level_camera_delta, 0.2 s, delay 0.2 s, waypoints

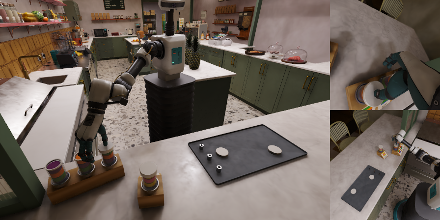R -253 413 454, 0 100 0, -30 0 -95, 70, tips 15 3 124, 24 89 125, 7 89 125, -10 40 66, -22 39 60. Base. Camera 580, -1 48 88, 100 2 0

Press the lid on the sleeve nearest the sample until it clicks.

R499521503500500500499t500501500i500500500m500501500r500500500l500500500
